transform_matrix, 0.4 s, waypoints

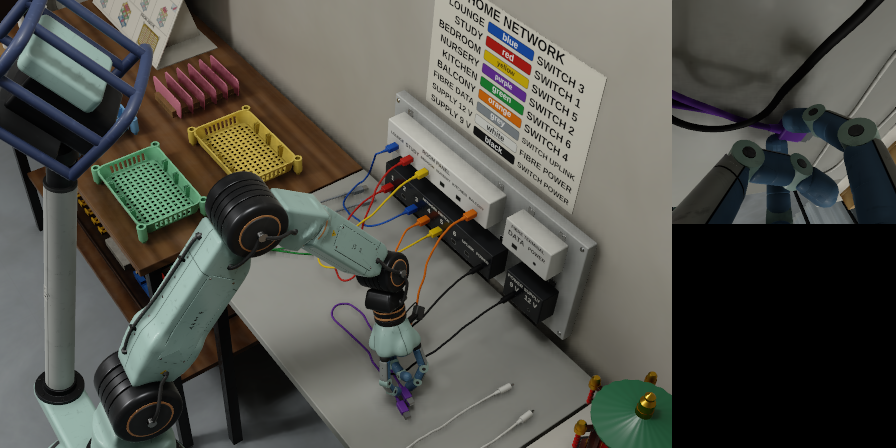R 419 -143 28, -5 -40 -92, -13 -91 40, 20, tips 0 28 102, 13 0 143, -12 0 143. Base. Camera -269 -919 1465, 40 59 -70, 83 -56 1
matrix: 0.991 -0.126 -0.052 0.419 -0.137 -0.908 -0.397 -0.143 0.003 0.400 -0.916 0.028; gripper: 0.020; thumb: 0.000 0.028 0.102; index: 0.013 0.000 0.143; middle: -0.012 0.000 0.143
base: 0.000 0.000 0.000

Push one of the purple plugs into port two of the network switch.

matrix: 0.993 0.111 0.049 0.341 0.121 -0.908 -0.401 -0.090 0.000 0.404 -0.915 0.095; gripper: 0.018; index: -0.010 -0.002 0.130; middle: 0.011 -0.002 0.130
